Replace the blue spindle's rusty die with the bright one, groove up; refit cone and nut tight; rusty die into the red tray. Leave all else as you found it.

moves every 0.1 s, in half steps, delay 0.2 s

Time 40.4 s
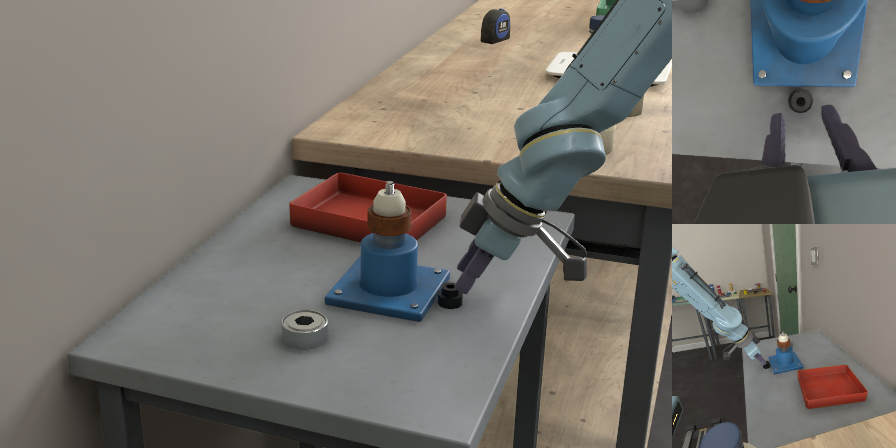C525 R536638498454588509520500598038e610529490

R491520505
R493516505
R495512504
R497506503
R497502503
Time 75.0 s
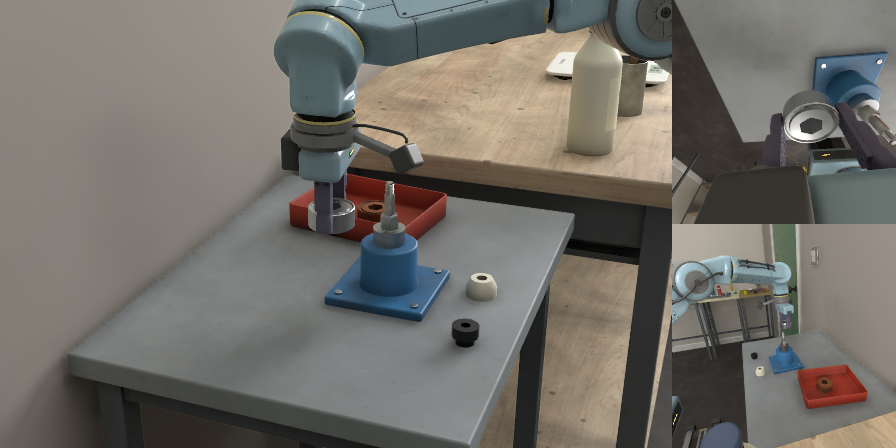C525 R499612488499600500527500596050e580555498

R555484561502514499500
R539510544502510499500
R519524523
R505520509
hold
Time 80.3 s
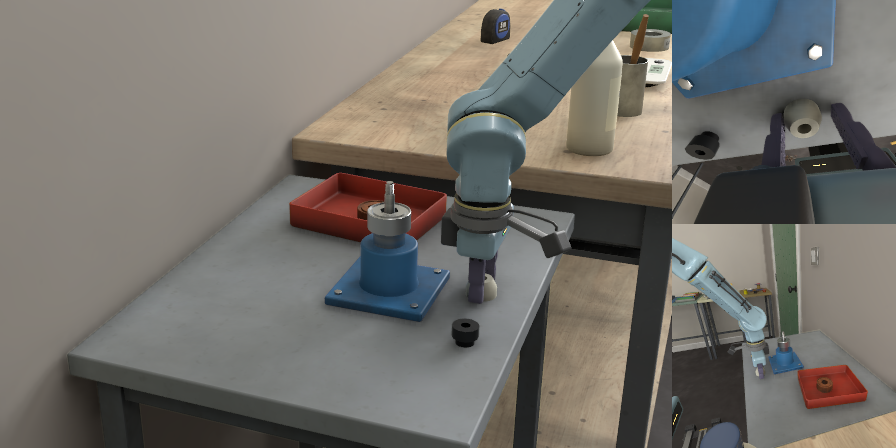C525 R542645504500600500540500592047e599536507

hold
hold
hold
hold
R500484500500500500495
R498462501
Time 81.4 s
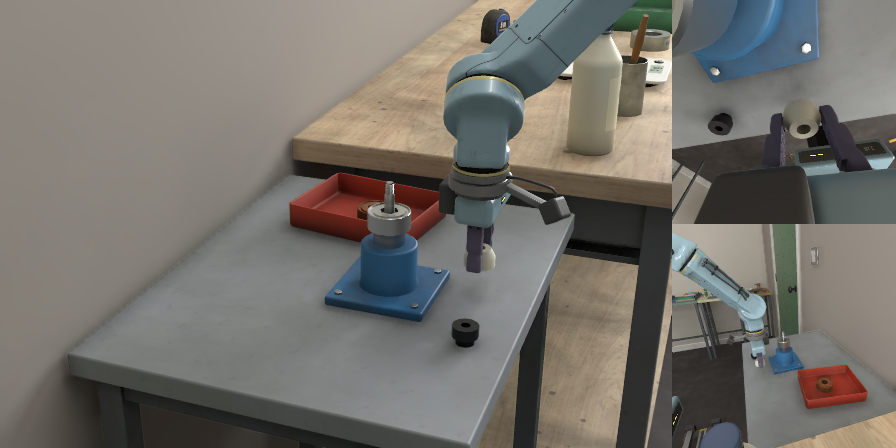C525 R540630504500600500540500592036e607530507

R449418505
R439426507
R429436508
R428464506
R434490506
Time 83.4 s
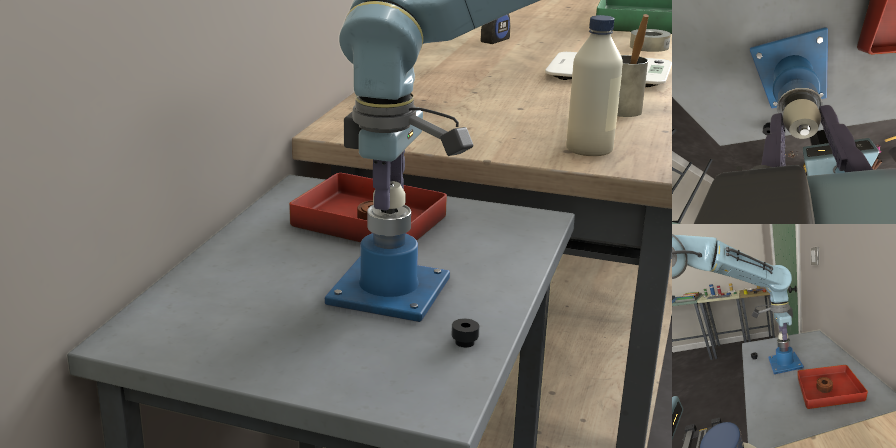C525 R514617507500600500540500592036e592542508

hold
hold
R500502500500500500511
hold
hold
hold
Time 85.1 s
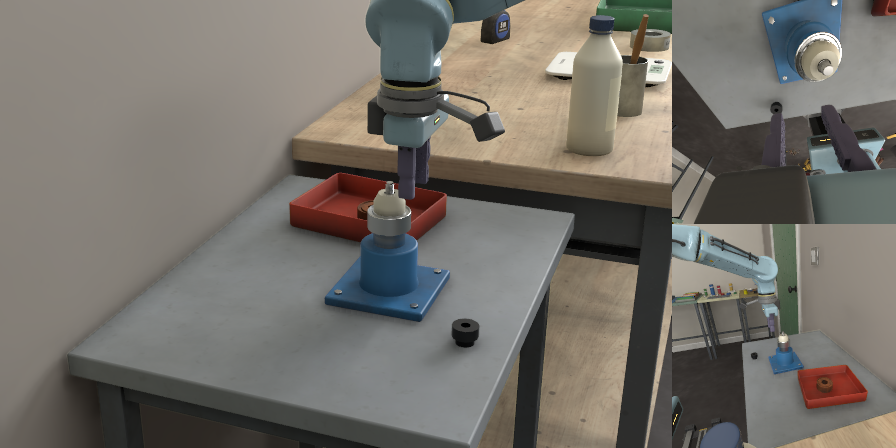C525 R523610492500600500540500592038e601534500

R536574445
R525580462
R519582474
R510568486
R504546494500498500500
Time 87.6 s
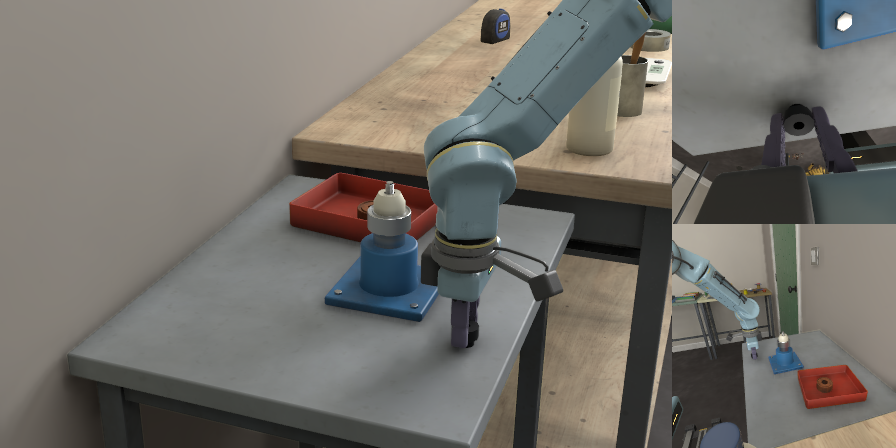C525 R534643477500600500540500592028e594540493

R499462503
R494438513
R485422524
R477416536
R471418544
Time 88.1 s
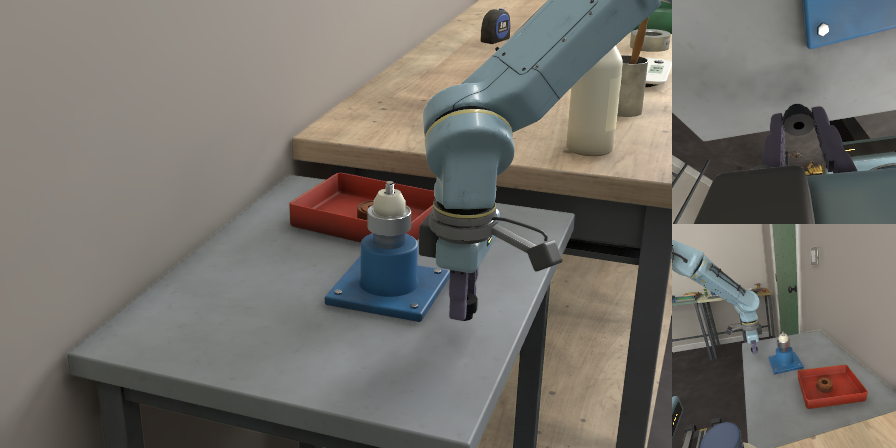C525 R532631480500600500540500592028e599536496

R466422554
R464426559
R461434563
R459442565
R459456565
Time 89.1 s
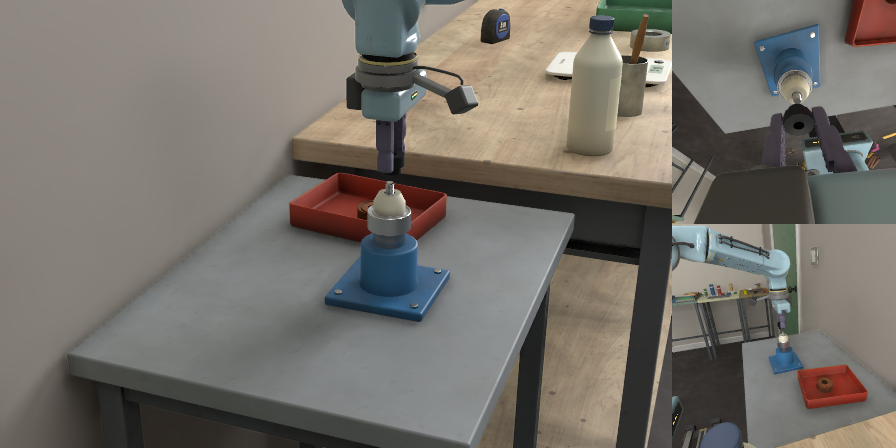C525 R515605507500600500540500592028e595539507

R502500499
hold
hold
R500502500
R500506500
R500508500
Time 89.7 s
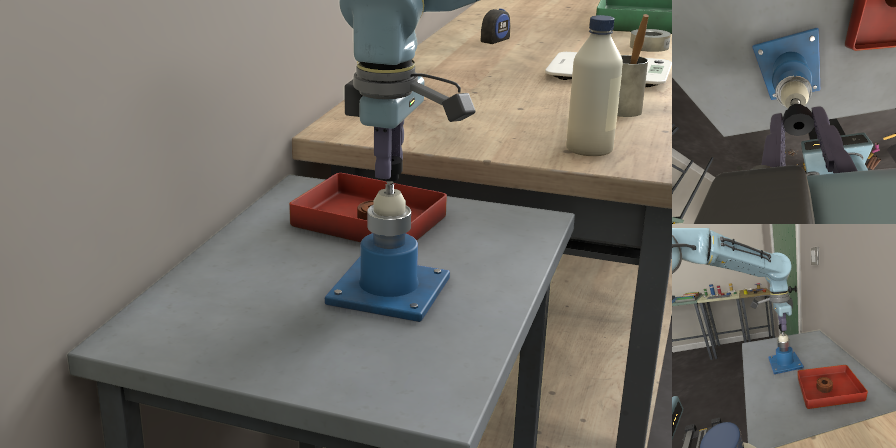C525 R514607508500600500540500592028e594540508

R500510500
R500512500
R500512500
R500510500
R500500500
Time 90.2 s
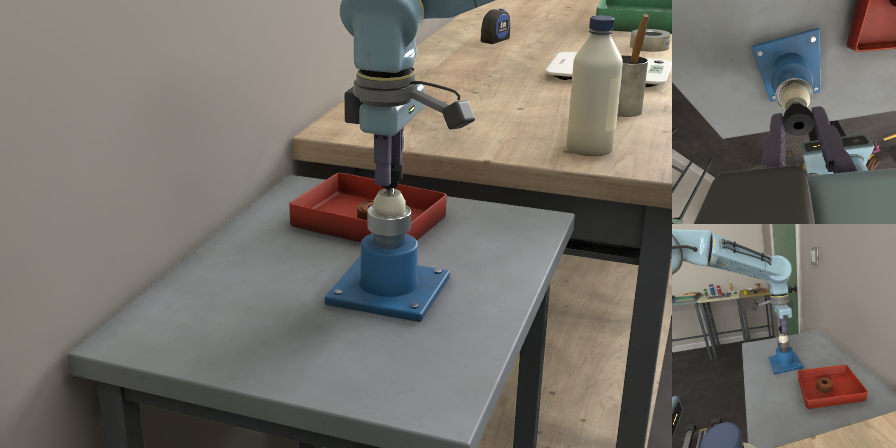C525 R515609508500600500540500592028e594540508

hold
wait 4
R496500501500524500500
R494502502500550500500
R491502505501574502500
R493502509501596502500
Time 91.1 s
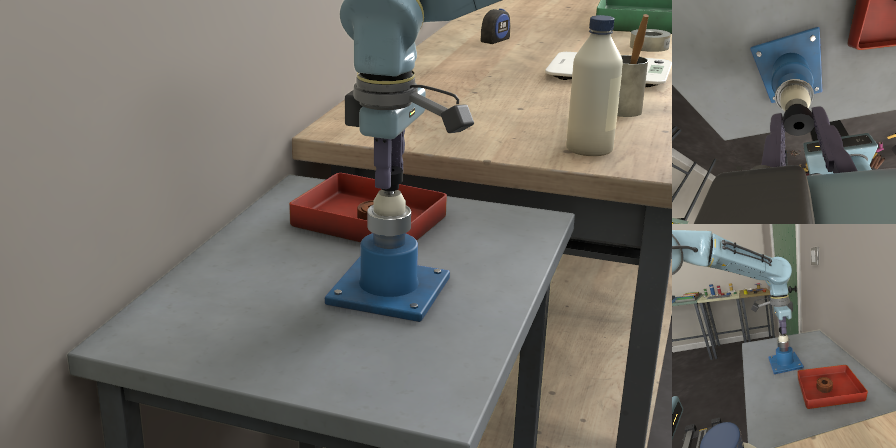C525 R514610508500600500551500586028e593540507

R493502511501608502500
R496502512501608502500
R498502513501608502500
R500502513501608502500
R504502511501608502500
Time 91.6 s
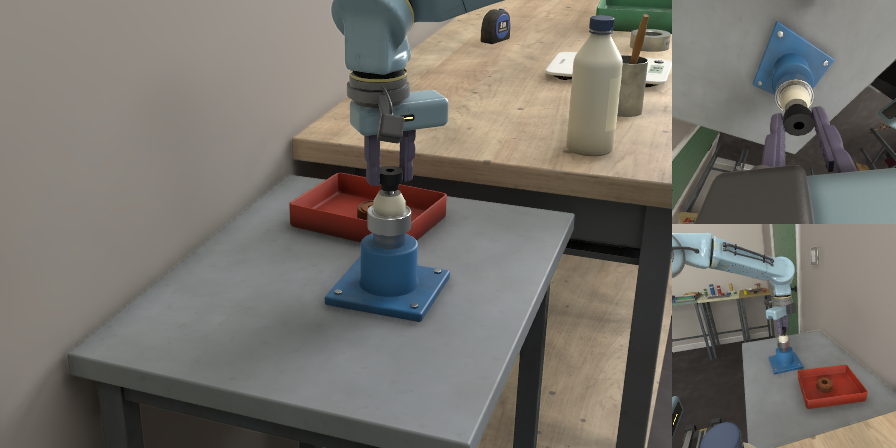C525 R513610510500600500598500520028e592542502

R506502511501606504500
R508502510501608504500
R511500507501610502500
R512500504501608502500
R511500502501604504500
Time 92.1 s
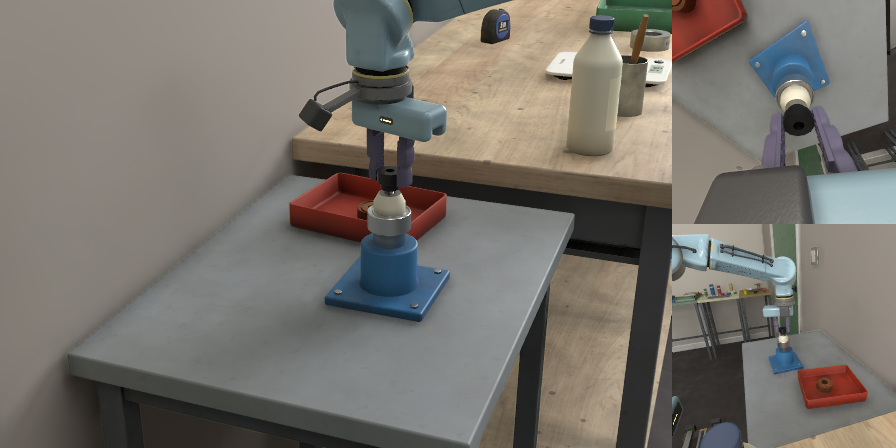C525 R514610514501600500560499420028e592543495

R511500500501584502500
R506500500501560502500
R504500499503532501500
hold
R500500500500502500500
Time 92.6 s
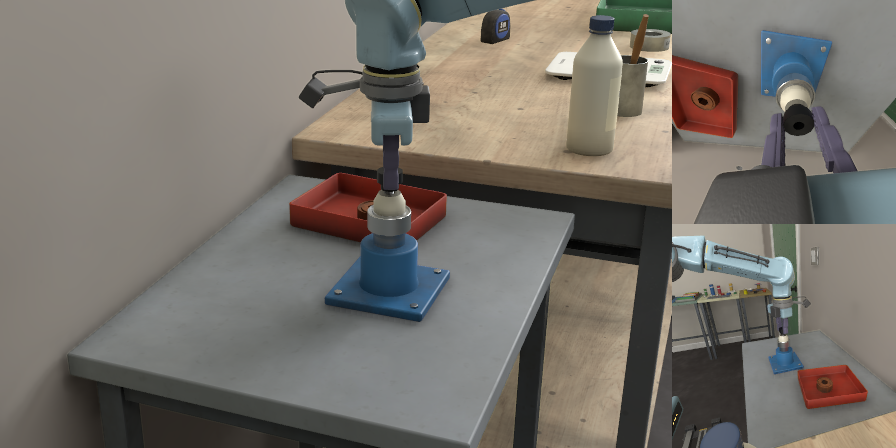C525 R517610514500600500487500401028e592543488

hold
hold
R500500500500498500510
R500500500500498500508
hold
hold
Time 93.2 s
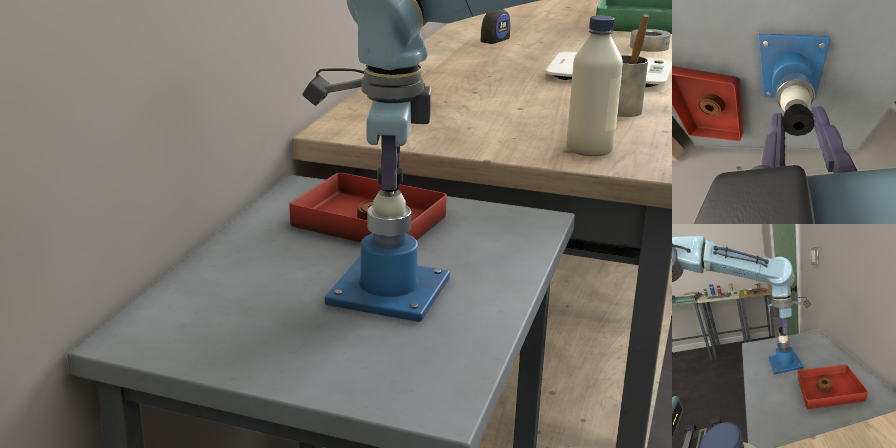C525 R517610514500600500485500401028e592543489

hold
hold
R500500500500496500500
R496500501500476500500
R491498505500450500500
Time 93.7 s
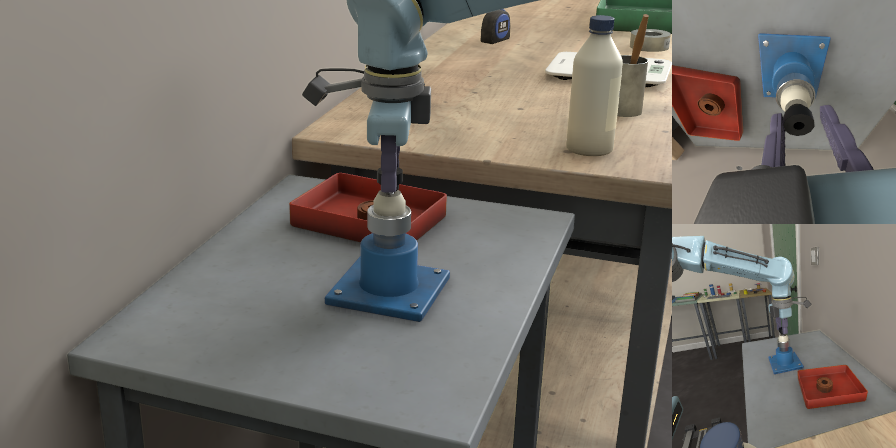C525 R517610514500600500486500401037e592543489

R486498503502422499500
R485500499502400499500
R485502493499392498500
R486500490499390498500
R490500489499390498500
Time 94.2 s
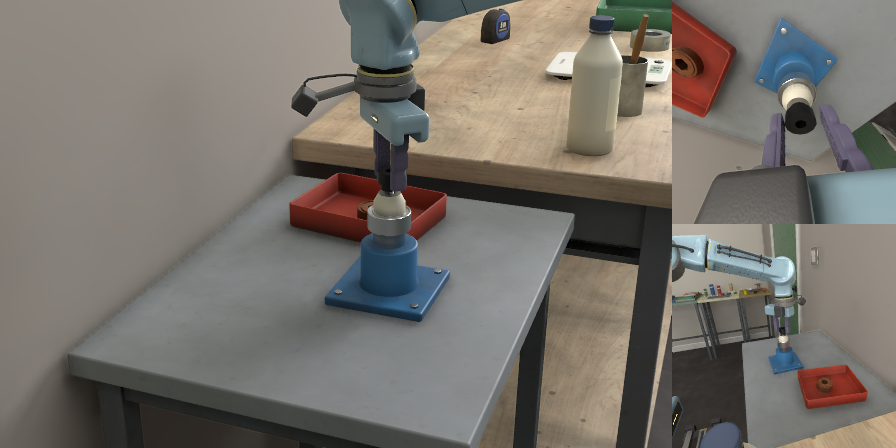C525 R514610515500600500551500414037e591543495

R493500486499390498500
R497500484499390498500
R498500484500388500500
R503500484500390500500
R505502483499390498500
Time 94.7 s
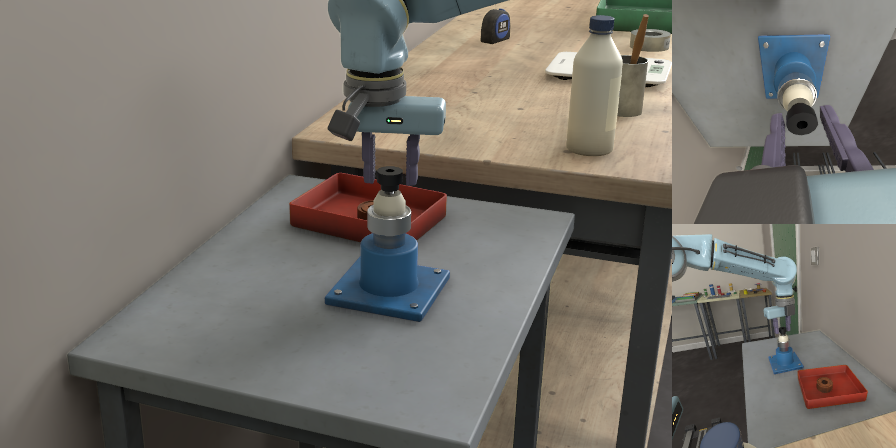C525 R512610511500600500600500501037e591542502

R507502485501390497500
R511500488500388500500
R516498490500390500500
R518500496499390498500
R516502497499390498500
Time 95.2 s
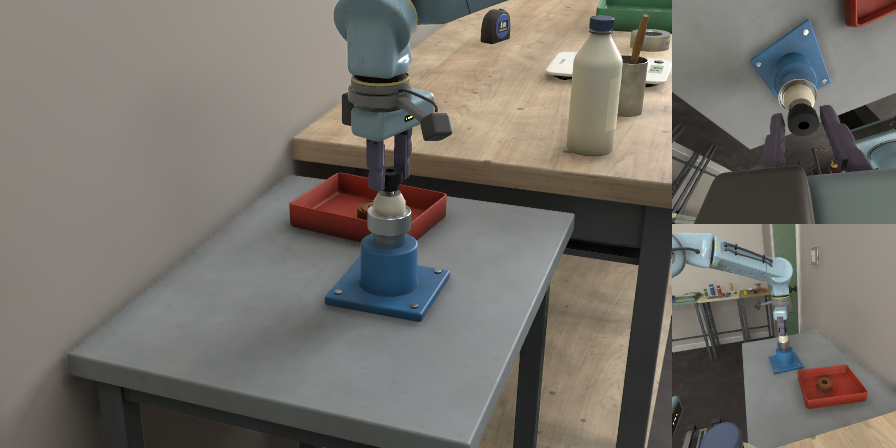C525 R513610507500600500558500582037e593541506

R515500501500388500500
R517498505500390500500
R515500507499392498500
R512502509499396498500
R508502512500396500500
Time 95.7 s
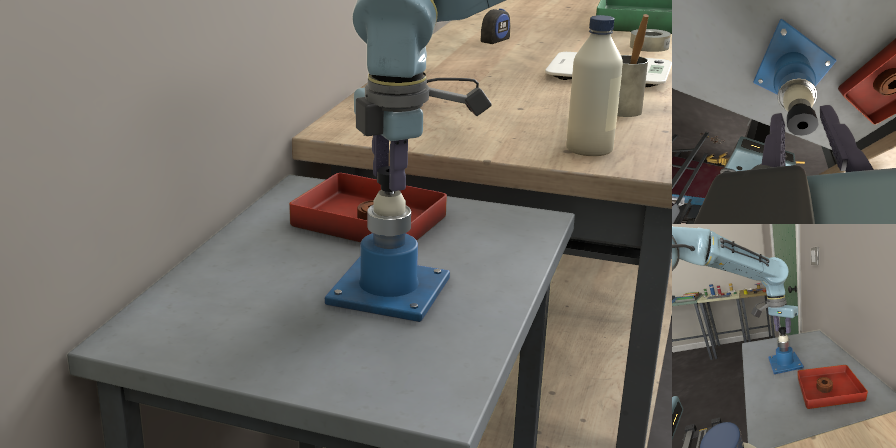C525 R518610507500600500448500585037e597538515

R507500514500394500500
R505500515500396500500
R501500515500398500500
R499500515499398498500
R495500515499398498500
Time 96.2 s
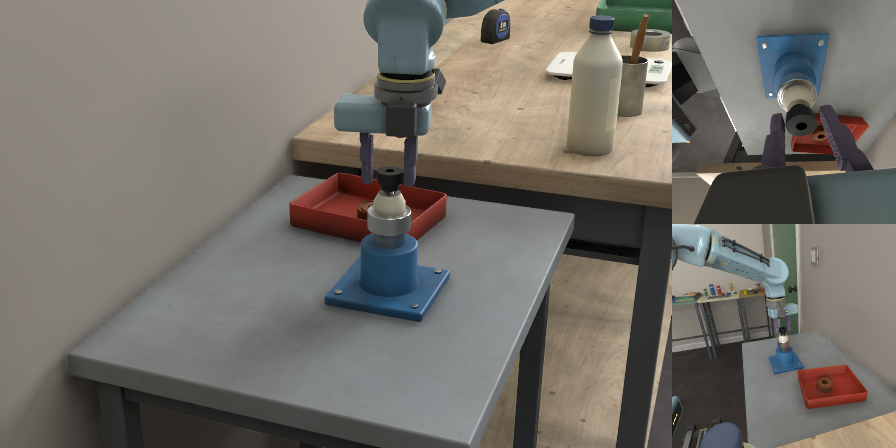C525 R520610511500600500400500503037e598538522

R494500513500404500500
R492502507500420500500
R492500503500444500500
R494500502500472500500
hold
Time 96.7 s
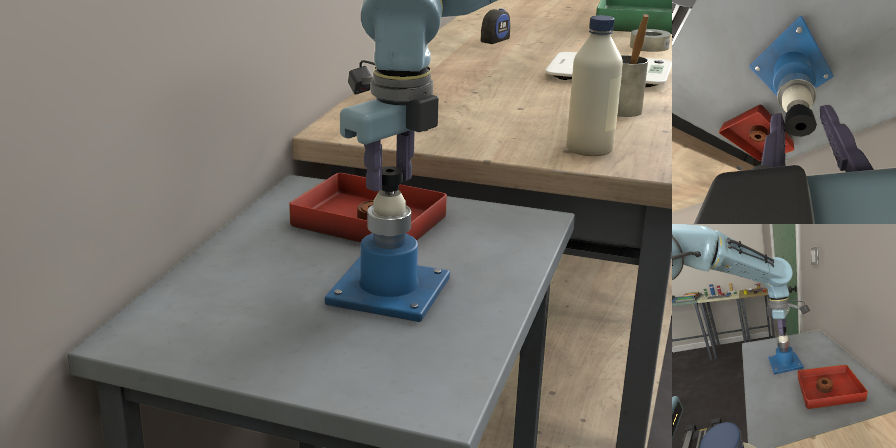C525 R519610514500600500432500427037e597541528

hold
R500500500500490500500
R498500501500482500488
R498500501499488498500
R497500499500500500500
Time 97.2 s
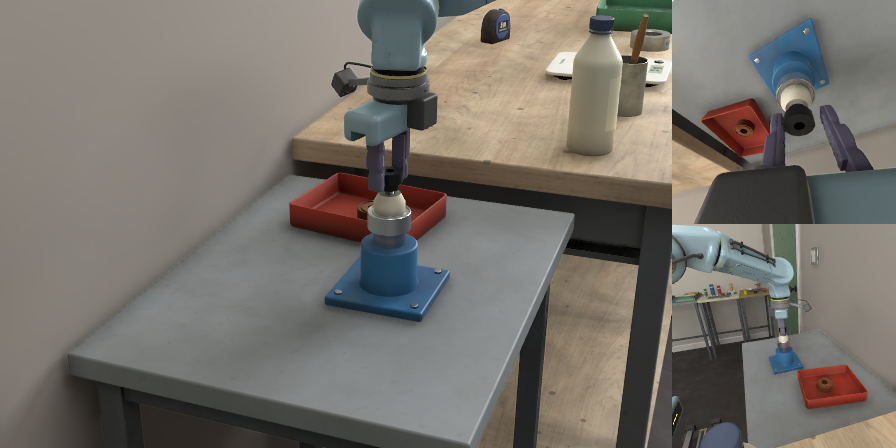C525 R518610514500600500440500420037e597541528

R501500496500522500500
R502500495500548500500
R504500492501574502494
R505500490501590502500
R504500488501600502500
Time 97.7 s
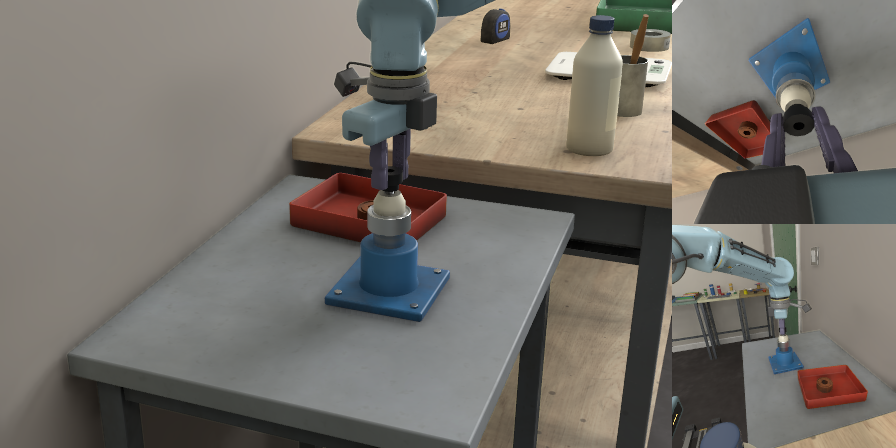C525 R519610513500600500426500433029e597541526

R502500487501602502500e502492480
R499500485501600502500
R495500487501602502500
R493500487501604502500
R492500488501606502500
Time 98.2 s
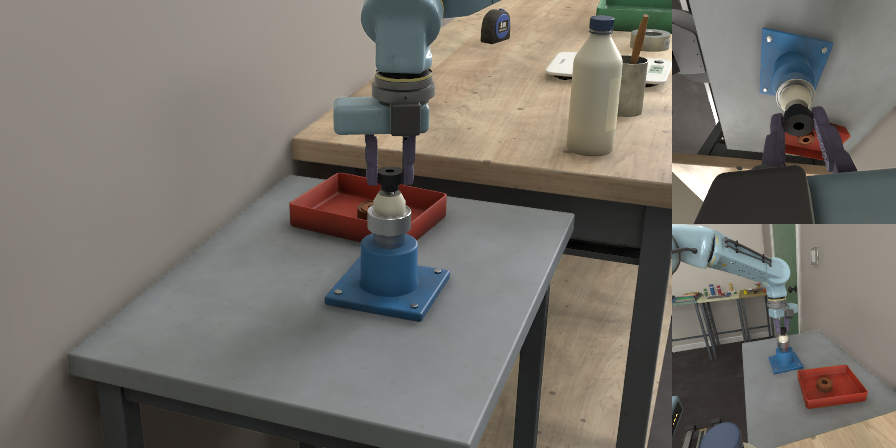C525 R520610510501600500402501520028e597539520

R490500489501606502500
R488500491503608501500
R485500495503610501500
R486500496503610503500
R485500499503610503500
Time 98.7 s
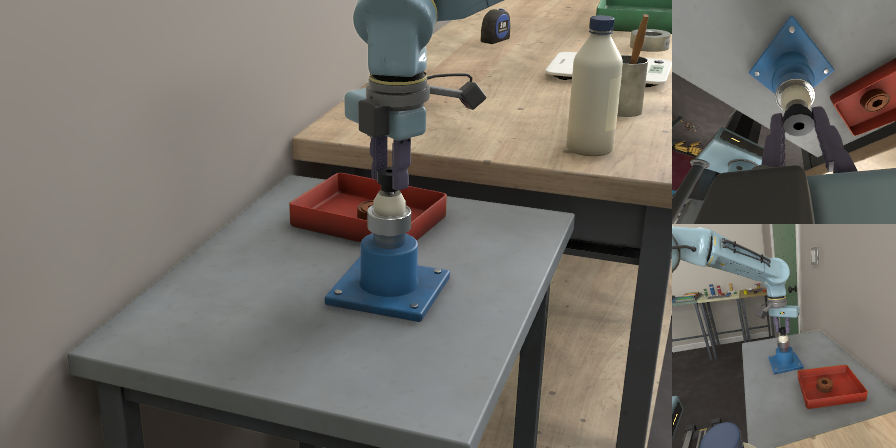C525 R518610508501600499456501590028e596539514

R486500503501608502500
R487500505501608502500
R488500508501610502500
R491498510501610502500
R493498511501612502500
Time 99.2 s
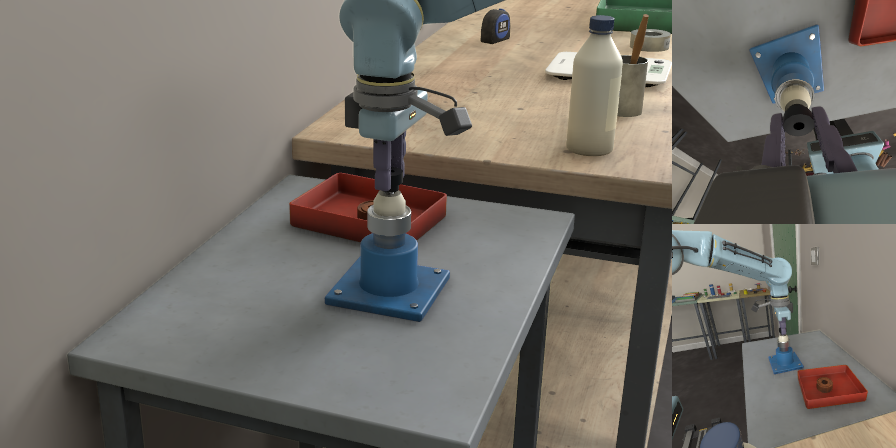C525 R514610508500600500563500578028e593541506

R496498512501610502500
R498498513501610502500
R502498512501610502500
R504498511501610502500
R506498511501610502500
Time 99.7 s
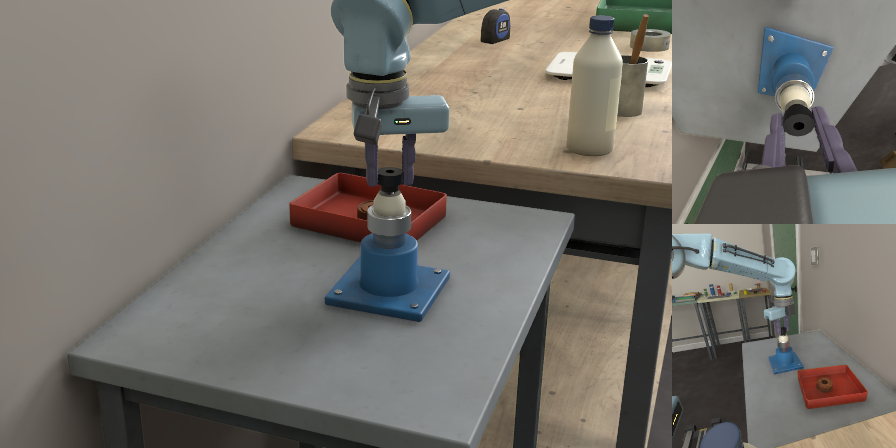C525 R513610512500600500599500484028e591542500

R510498509501610502500
R511498507501608502500
R512498504501608502500
R511498502503598501500
R508498499503578501500
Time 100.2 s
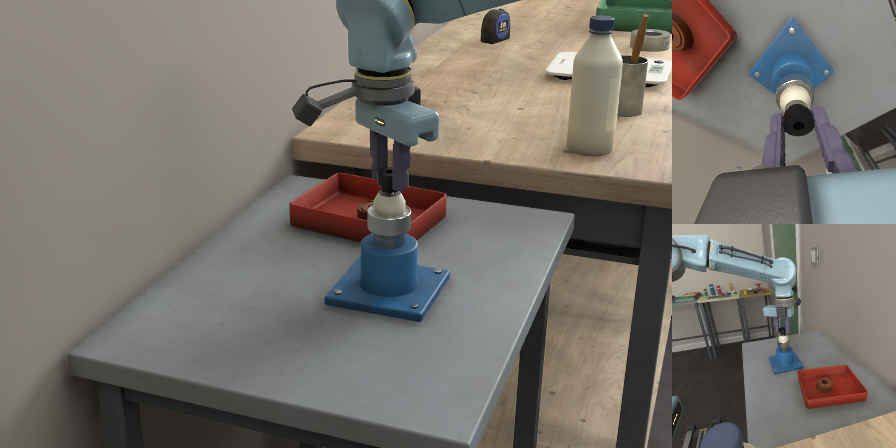C525 R515611514501600499536499407028e592543492

R506498498503550501500
R502496499503524501500
hold
hold
R499498498500498500510
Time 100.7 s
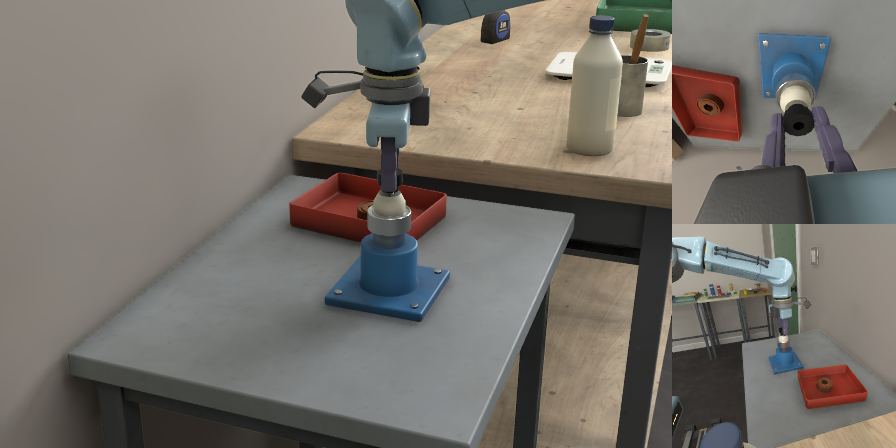C525 R517611514500600500485500401028e592543488

R499498498500498500508
hold
hold
R499500498500496500500
R496500501500478500500
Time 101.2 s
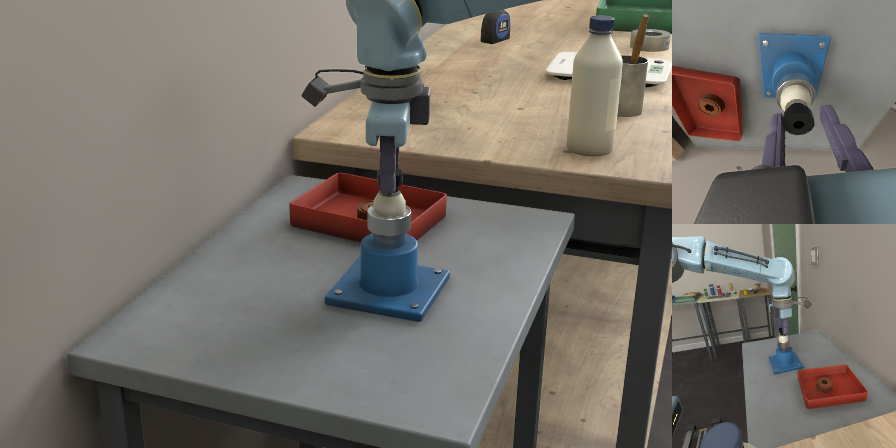C525 R516610515500600500485500401037e592543488

R493500505500452500500
R491500503500422500500
R487500498499400498500
R485500495501390497500
R486502490502390499500
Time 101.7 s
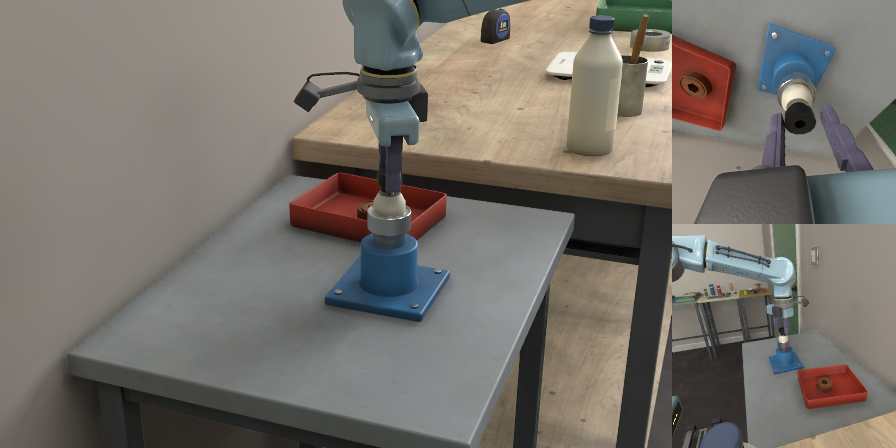C525 R515610515500600500529500404037e591543494

R489500487500388500500
R491500486499390498500
R495502485499390498500
R498502484499390498500
R503500484501390497500
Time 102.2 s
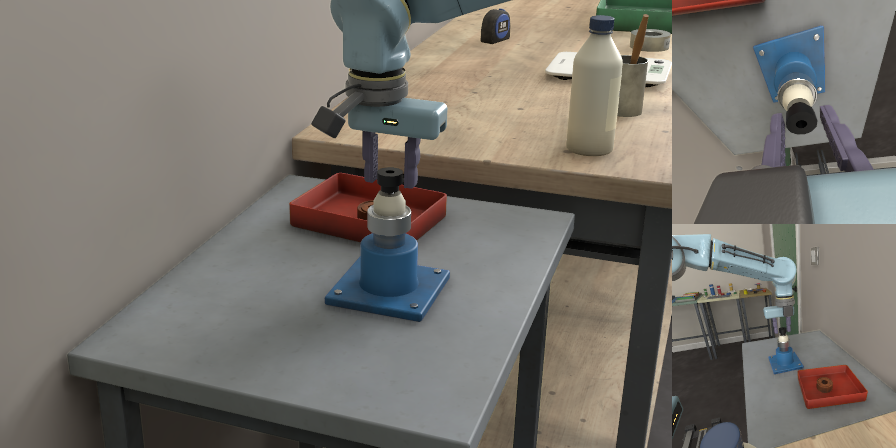C525 R512610512500600500595500468037e591543499

R505500485501388497500
R508500487499392498500
R511500488499390498500
R514500491500388500500
R517500494500388500500
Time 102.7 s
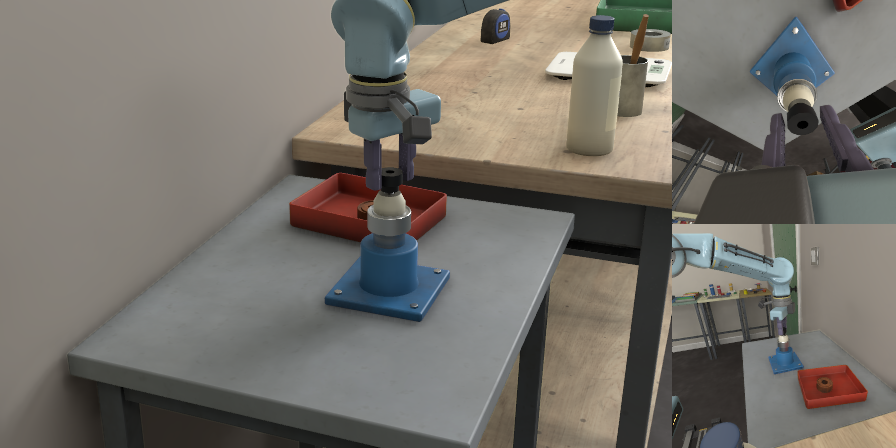C525 R513610508500600500575500566037e592542505

R516500497499390498500
R516500498499388498500
R516500503500390500500
R515500507500392500500
R512500511499392498500
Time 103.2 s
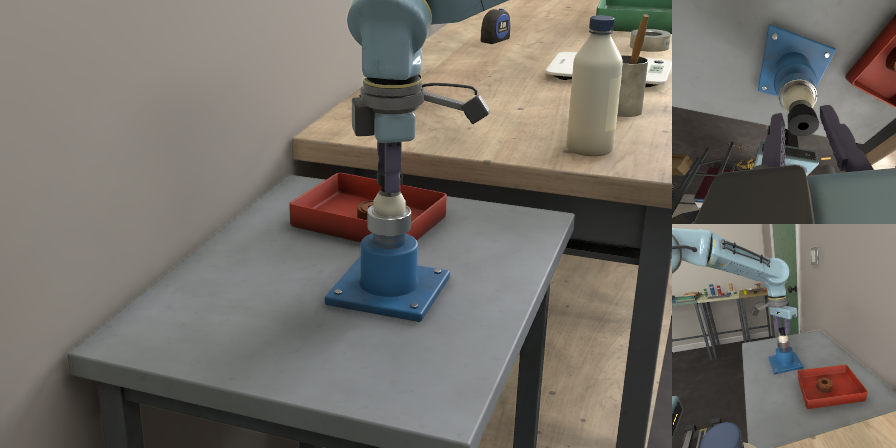C525 R517610507500600500469500595037e596538513

R511500513499394498500
R509500514500396500500
R505502513500396500500
R501502515499398498500
R497500516499398498500
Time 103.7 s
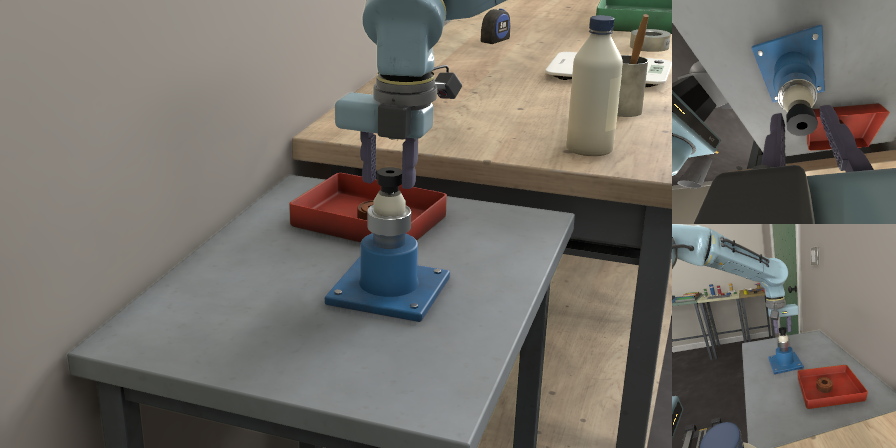C525 R520610509500600500406500534037e598538519

R495498517500398500500
R494500513500404500500
R493502509499420498500
R493502505499440498500
R496500501500468500500
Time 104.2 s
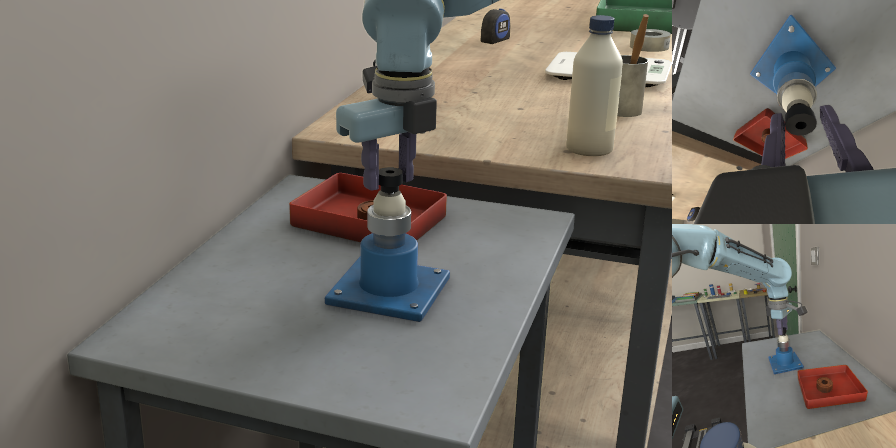C525 R519610514500600500423500436037e597541528

hold
R499500498
R500500500500500500500
R500500500
R500500500500498500500
R498498501500492500500
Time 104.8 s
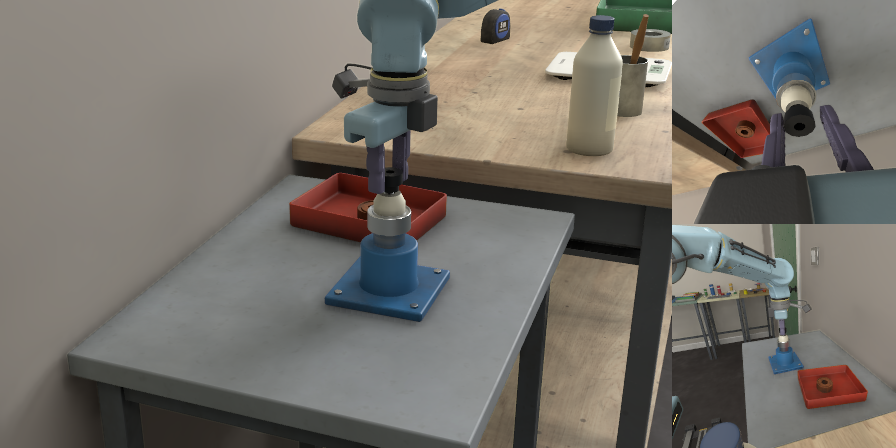C525 R519610514500600500438500422037e597541528

R498498501500488500488
R497500499500490500500
R499500498500502500500
R501500496500526500500e500500500
R502500495500550500500
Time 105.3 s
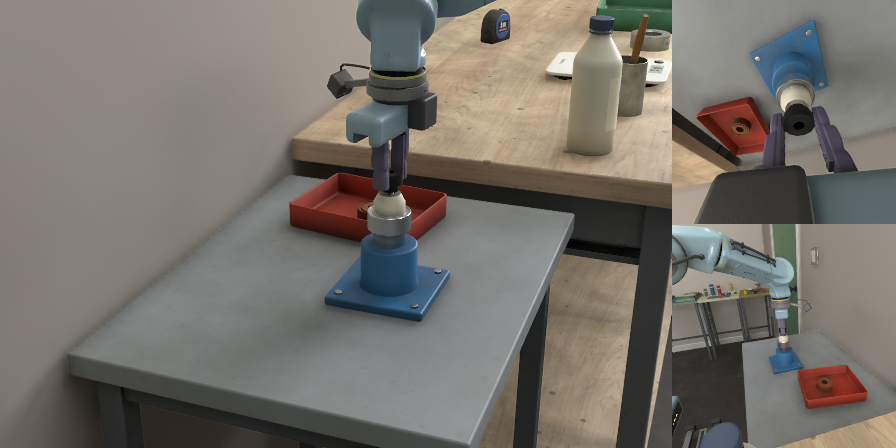C525 R518610514500600500442500419029e597542529

R504500492501574502494
R505500490501592502500
R502500489501602502500
R502500487501604502500
R497500486501604502500
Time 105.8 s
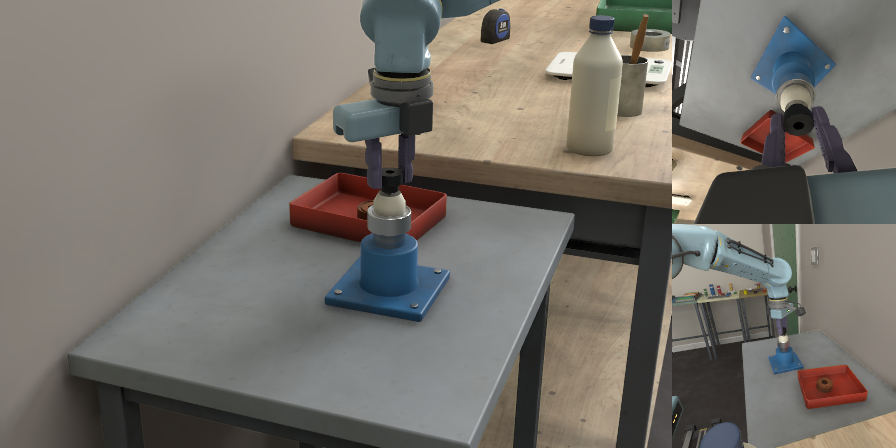C525 R520610512500600500406500467028e597540526

R495500487501604502500
R493500487501604502500
R492500488501604504500
R488500491501606504500
R487500492501608502500
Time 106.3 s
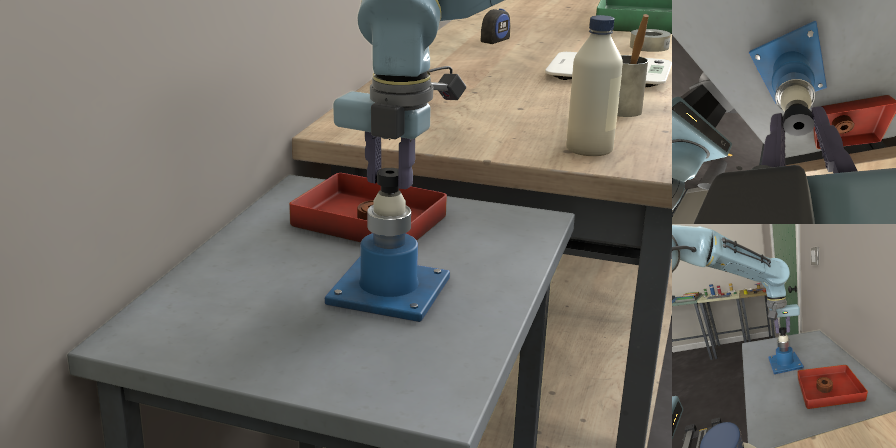C525 R519610509501600499427501569028e597538516

R485500495503608501500
R486500496503610501500
R485500501501610502500
R486500503501608502500
R487500507503608501500
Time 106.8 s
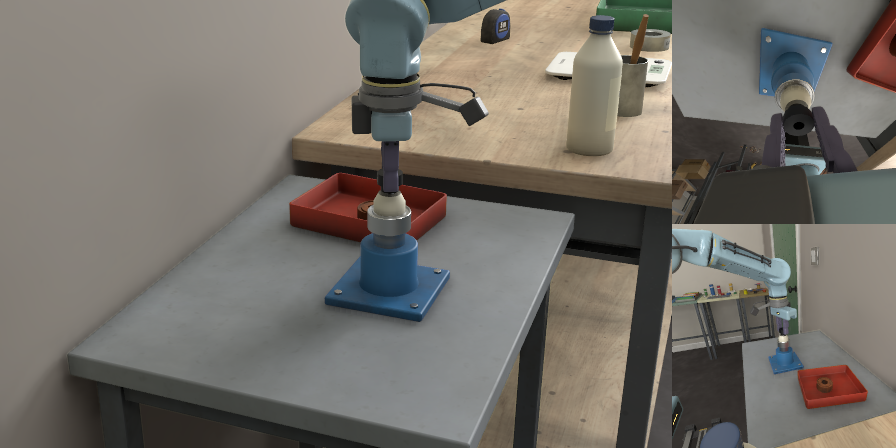C525 R515610507500600499522501598028e594540509

R488500508503610501500
R491500510503610501500
R493500511501610502500
R496498512501610502500
R498498513501612502500
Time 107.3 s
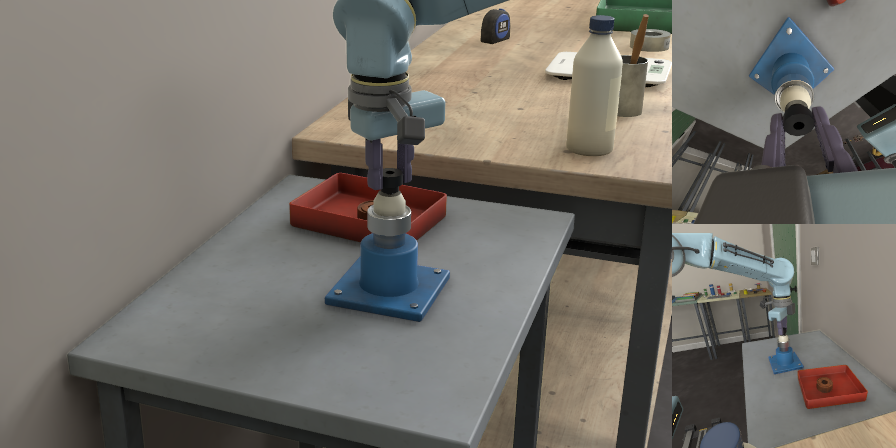C525 R513611510500600500595500531028e592542503

R502498512501608502500
R504498511501608502500
R508498510501610502500
R510498509501610502500
R511498507501610502500
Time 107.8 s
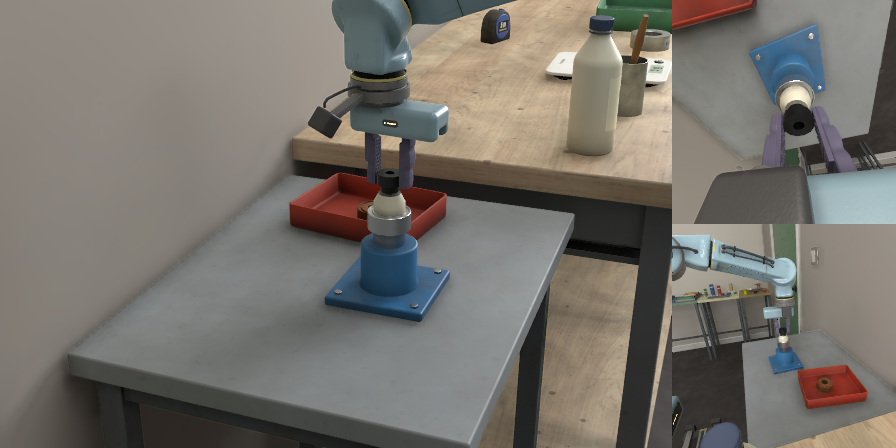C525 R513611513501600500581499441028e591543498

R512498504503610501500
R511498500503592501500
R508498499503572501500e507498483
R506498498501544502500e506498492
R502498499501518502500
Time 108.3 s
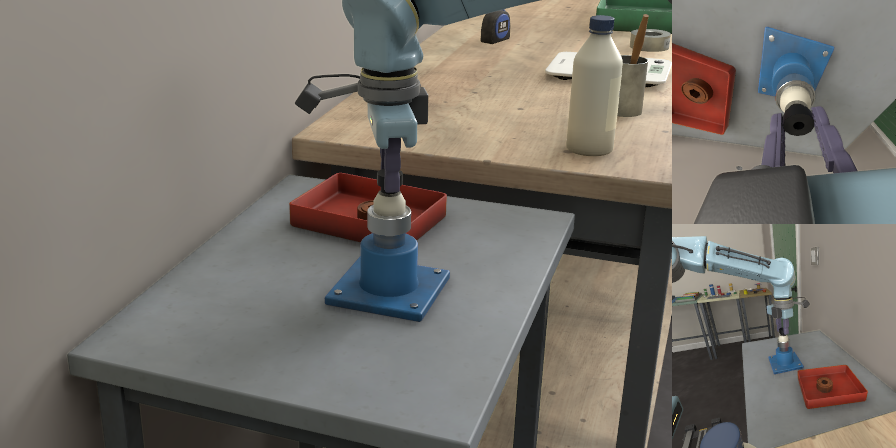C525 R516611514501600499499499400028e592543490

hold
hold
R499498498503498501510
R499498498503498501508
R499498498500500500500
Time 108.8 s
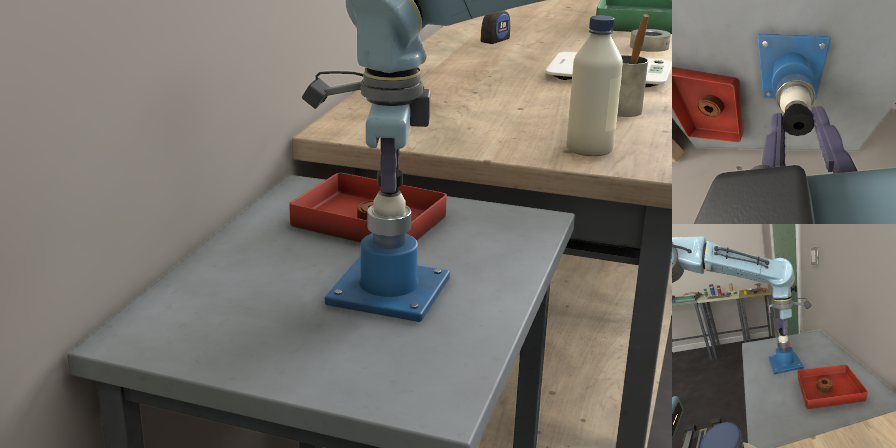C525 R517611514500600500485500401029e592543489

hold
R500500500500494500500
R497500503500472500500
R493500505500446500500
R488500502500418500500
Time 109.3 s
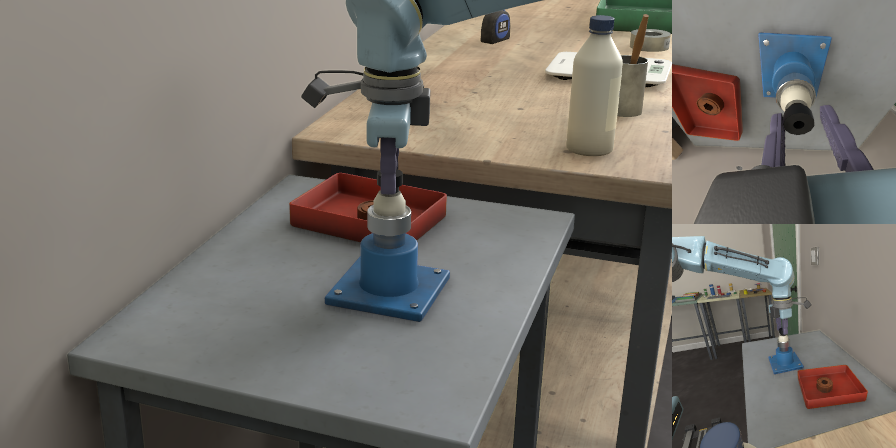C525 R516611515500600500493500400037e592543490

R485500499499398498500
R485500495501392497500
R486502490499390498500
R491500486499390498500
R493500486500390500500
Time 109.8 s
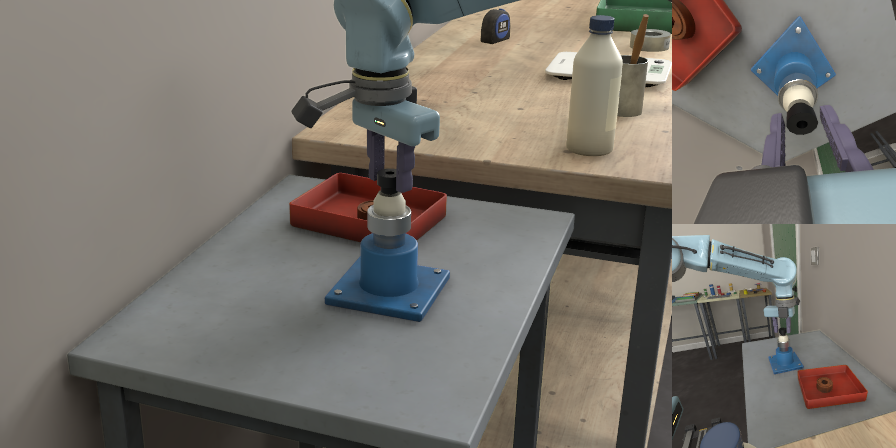C525 R513611514500600500569500427037e591543496

R496500482500390500500
R498502484499392498500
R503502484499388498500
R505500485499388498500
R510500486502390499500
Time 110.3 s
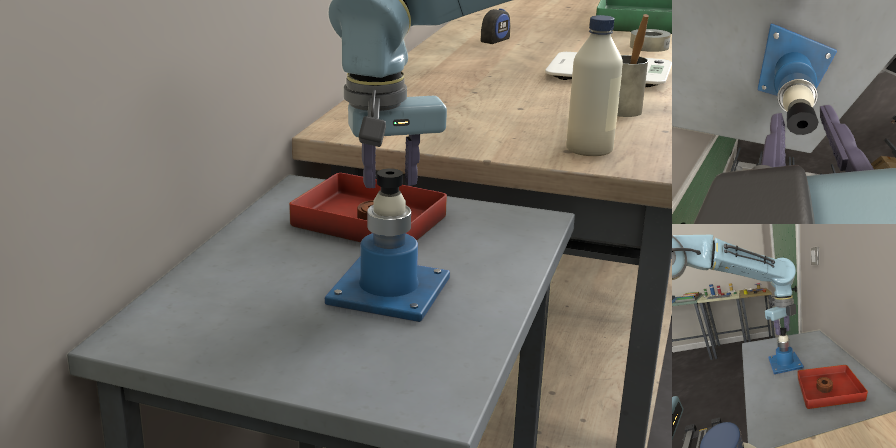C525 R512611509500600500594500534037e592542503

R511500488500390500500
R514498491499390498500
R515500495499390498500
R516502497500390500500
R518500502500388500500
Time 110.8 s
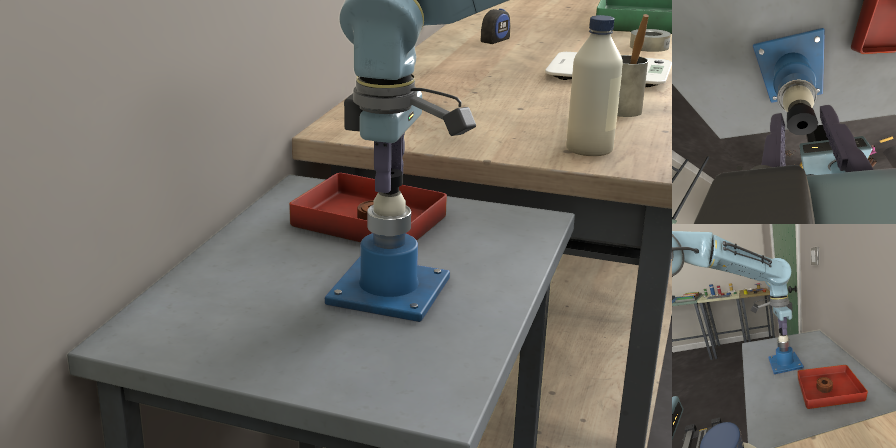C525 R515610507500600500527500596037e594540508

R517500505502390499500
R513500508501392497500
R512500511499394498500
R509500514499394498500
R509500514500394500500
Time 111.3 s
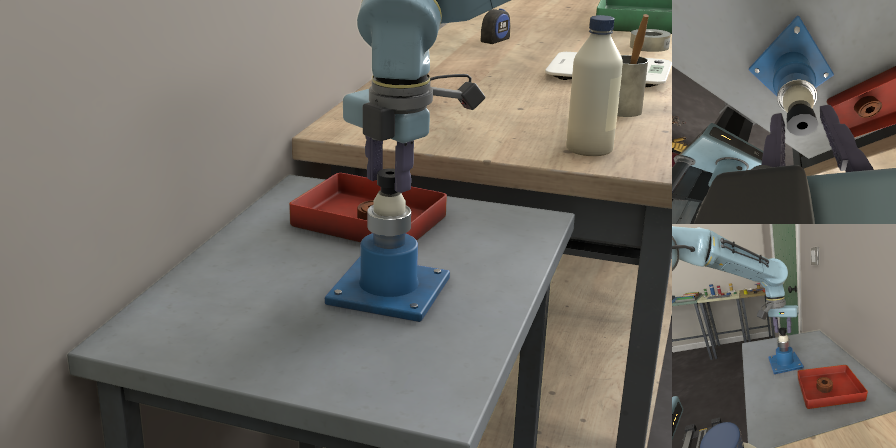C525 R519611508500600500424500565037e597538517

R505502513499396498500
R502500516499398498500
R497500516500400500500
R496500514500400500500
R493500511499404498500
